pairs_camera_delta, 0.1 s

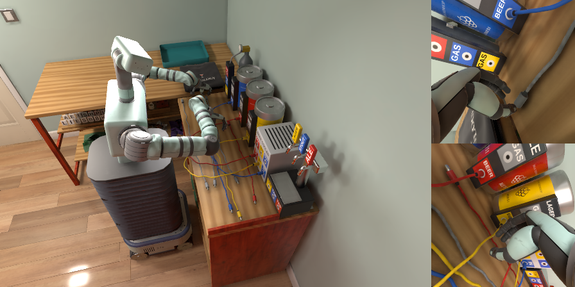R 24 -77 1460, 15 87 48, 97 -23 12, 20, tips 12 23 104, 20 55 105, 5 55 105. L -66 -336 1801, -1 42 91, -97 21 -10, 20, tips 13 -23 104, 20 -56 105, 5 -55 105. Base. Camera 1114, -1 -69 -72

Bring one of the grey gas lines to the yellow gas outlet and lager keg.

R: position x=+0 y=+0 z=+0 grip=+1 thumb thumb_x=+0 thumb_y=+0 thumb_z=+1 index index_x=+0 index_y=+1 index_z=-1 middle middle_x=+0 middle_y=+0 middle_z=+0 | L: position x=+4 y=+11 z=+9 rotation rx=-0.1 ry=+0.0 rz=-0.7 grip=+1 thumb thumb_x=+0 thumb_y=+0 thumb_z=+0 index index_x=+0 index_y=+0 index_z=+0 middle middle_x=+0 middle_y=+0 middle_z=+0 | base forward=+0 left=+0 turn_left=+0.0
